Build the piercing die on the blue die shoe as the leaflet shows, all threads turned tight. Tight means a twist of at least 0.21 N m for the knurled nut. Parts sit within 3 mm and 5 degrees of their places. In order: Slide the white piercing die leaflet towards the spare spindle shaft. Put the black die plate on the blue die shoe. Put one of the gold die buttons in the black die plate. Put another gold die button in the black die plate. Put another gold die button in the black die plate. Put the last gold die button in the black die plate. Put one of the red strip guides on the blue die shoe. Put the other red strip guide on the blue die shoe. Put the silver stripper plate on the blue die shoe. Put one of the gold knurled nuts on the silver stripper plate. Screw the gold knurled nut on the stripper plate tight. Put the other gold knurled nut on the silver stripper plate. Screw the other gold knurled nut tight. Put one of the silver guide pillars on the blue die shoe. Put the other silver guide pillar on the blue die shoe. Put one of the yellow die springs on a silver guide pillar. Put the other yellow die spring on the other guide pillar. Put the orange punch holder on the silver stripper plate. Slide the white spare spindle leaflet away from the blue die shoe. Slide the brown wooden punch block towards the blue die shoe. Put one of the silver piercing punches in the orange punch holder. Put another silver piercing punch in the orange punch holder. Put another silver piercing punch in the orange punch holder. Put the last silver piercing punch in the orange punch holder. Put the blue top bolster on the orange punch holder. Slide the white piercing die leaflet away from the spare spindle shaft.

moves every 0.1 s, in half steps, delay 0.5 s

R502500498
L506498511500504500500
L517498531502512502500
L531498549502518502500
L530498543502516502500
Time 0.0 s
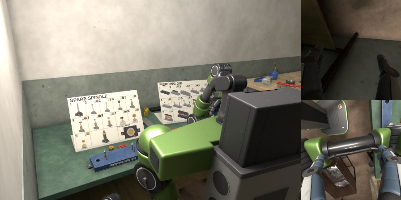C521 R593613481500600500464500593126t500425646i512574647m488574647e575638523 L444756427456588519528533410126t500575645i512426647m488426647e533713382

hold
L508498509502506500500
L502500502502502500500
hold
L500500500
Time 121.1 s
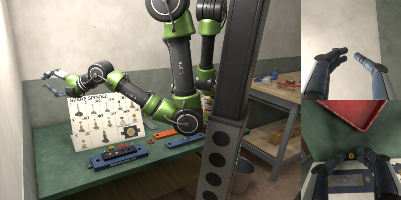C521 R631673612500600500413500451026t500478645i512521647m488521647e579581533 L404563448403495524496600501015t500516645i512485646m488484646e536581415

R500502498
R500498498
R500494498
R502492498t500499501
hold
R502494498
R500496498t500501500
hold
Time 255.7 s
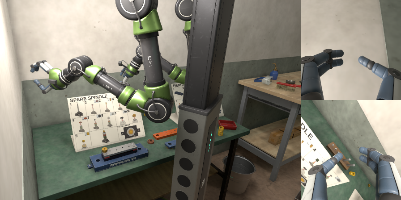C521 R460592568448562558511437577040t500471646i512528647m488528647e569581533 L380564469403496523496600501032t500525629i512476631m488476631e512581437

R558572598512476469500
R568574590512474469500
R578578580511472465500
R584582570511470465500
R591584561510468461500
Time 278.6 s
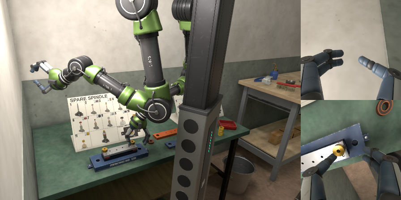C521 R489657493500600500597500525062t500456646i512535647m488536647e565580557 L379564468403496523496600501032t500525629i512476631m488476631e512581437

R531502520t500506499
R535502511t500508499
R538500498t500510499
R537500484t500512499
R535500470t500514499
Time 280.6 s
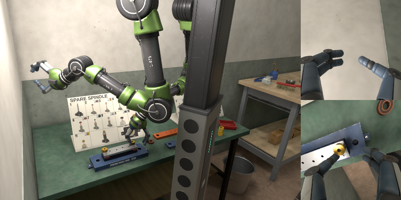C521 R489657493500600500597500525057t500461646i512535647m488536647e565580557 L380564468403496523496600501032t500525629i512476631m488476631e512581437

R532502514t500507499
R536502505t500509499
R538500494t500512499
R537500480t500514499
R534500466t500516499
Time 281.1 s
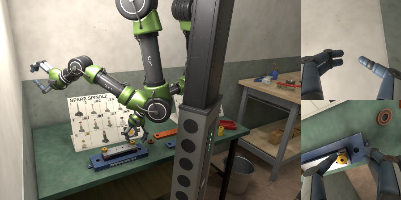C521 R488657499500600499597500525060t500458646i512535647m488536647e569579557 L380564469403496523496600501032t500525629i512476631m488476631e512581437

R521498455
R507500454
R492500463t500499500
R482500471t500495501
R473500481t500493501
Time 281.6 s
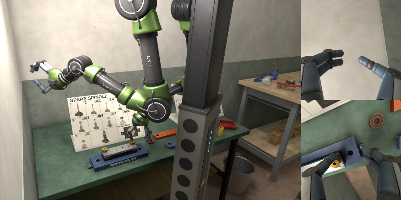C521 R493657502500600500597500523058t500460646i512535647m488536647e571577562 L379564469403496524496600501032t500525629i512476631m488476631e513581437

R471500488t500492501
R466500493t500490501
R464500495t500490501
R460500502t500492500
R454502514t500497500
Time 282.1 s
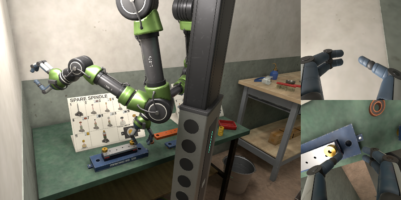C521 R494657493500600500597500525047t500471645i512535647m488536647e566578561 L380564468403496523496600501032t500525629i512476631m488476631e513581437

R457502521t500502500
hold
R490498508t500503500
hold
hold
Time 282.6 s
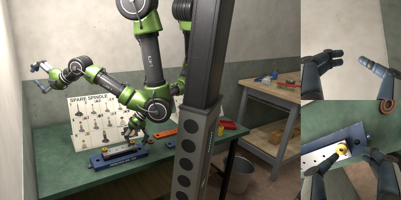C521 R488657492500600500597500525057t500461646i512535647m488536647e564580556 L380564468403496523496600501032t500525629i512476631m488476631e512581437

R500500500t500504500i500496500m500496500
Rt500505500i500495500m500495500
Rt500505500i500495500m500495500
Rt500505500i500495500m500495500
Rt500505500i500495500m500494500
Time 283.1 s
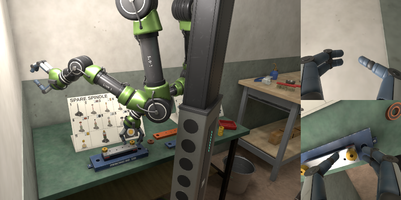C521 R482657495500600500597500525055t500463646i512535647m488536647e564581553 L380564468403496523496600501032t500525629i512476631m488476631e512581437

Rt500505500i500495500m500494500
Rt500505500i500495500m500494500
Rt500505500i500495500m500494500
Rt500505500i500495500m500494500
Rt500505500i500495500m500494500
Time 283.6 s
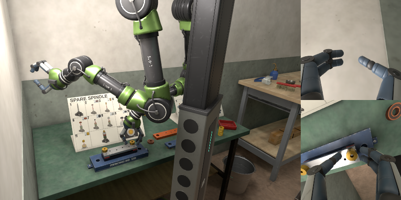C521 R482658495500600500597500525043t500469646i512529647m488529647e564581552 L380564468403496523496600501032t500525629i512476631m488476631e512581437

Rt500505500i500495500m500494500
Rt500505500i500495500m500494500
Rt500505500i500499500m500499499
Rt500506497i500495498m500494497
Rt500517492i500486495m500485494
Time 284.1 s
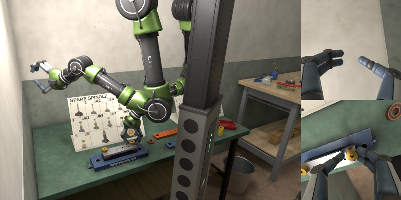C521 R482658495500600500597500525027t500477646i512522647m488520647e564581552 L380564468403496523496600501032t500525629i512476631m488476631e512581437

Rt500525487i500479491m500478491
Rt500520491i500483494m500482493
Ri500484494
hold
hold
R502498500500512500500
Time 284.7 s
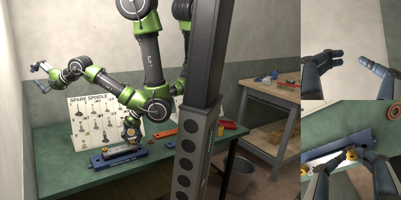C521 R482658495500600500597500525018t500482645i512518646m488517646e564581552 L380564468403496523496600501032t500525629i512476631m488476631e512581437

R502498500500526500500
R502498500500540500500
R502498500500550500500
R502498500500556500500t500522490i500482493m500480492
R502498500500558502500t500525488i500480492m500478491
R502498500500560502500t500527486i500478490m500476489
R502498500500562500500
R502498500500560500500
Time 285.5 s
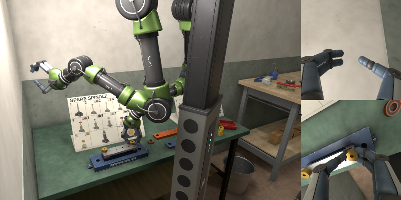C521 R482658495500600500599500513017t500483644i512518646m488517646e562581552 L380564468403496523496600501032t500525629i512476631m488476631e512581437

R502498500500558500500
R502498500500556500500
R502498500502552500500
R502496500502548500500
R502496500502542500500
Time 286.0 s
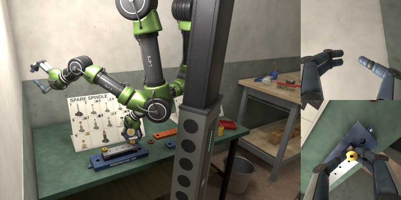C521 R482658495500600499596500473017t500483644i512517646m488516646e558582550 L380564468403496523496600501032t500525629i512476631m488476631e512581437

R502498500500534500500
R502498500500526500500t500525488i500480492m500478491
Rt500519491i500485494m500483493
Rt500519492
hold
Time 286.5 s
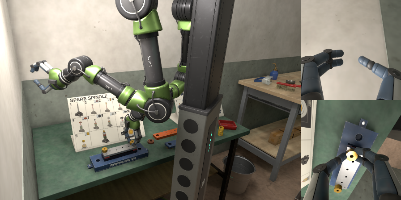C521 R482658495500600499578500438017t500483644i512517646m488516646e553583546 L380564468403496523496600501032t500525629i512476631m488476631e512581437

hold
R502498500500506500500
R502498500500512500500
R502498500500520500500
R502498500500524500500
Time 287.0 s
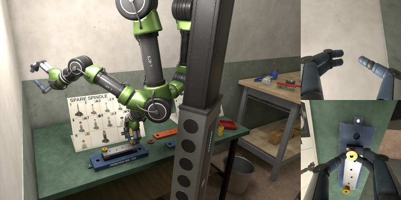C521 R482658495500600500566500425017t500482645i512517646m488516646e551583544 L380564468403496523496600501032t500525629i512476631m488476631e512581437

R502498500500526500500
R502498500500526500500
R502498500500526500500
R502498500500528500500
R502498500502528500500t500522490i500482493m500481493
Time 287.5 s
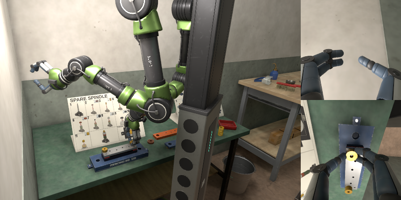C521 R482658495500600499561500421017t500482645i512517646m488516646e551583543 L380564468403496523496600501032t500525629i512476631m488476631e512581437

R502498500502526500500t500519491i500485494m500483493
R502498500500524500500
R502498500500524500500
R502498500500522500500t500522490i500483493m500481492
R502498500500520500500t500525488i500480492m500479491
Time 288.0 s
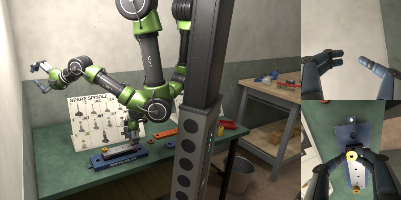C521 R482658495500600499545499410017t500482645i512517646m488516646e549584541 L380564468403496523496600501032t500525629i512476631m488476631e512581437

R502498500500516500500t500527486i500478491m500477490
R502496500500512500500
hold
hold
hold
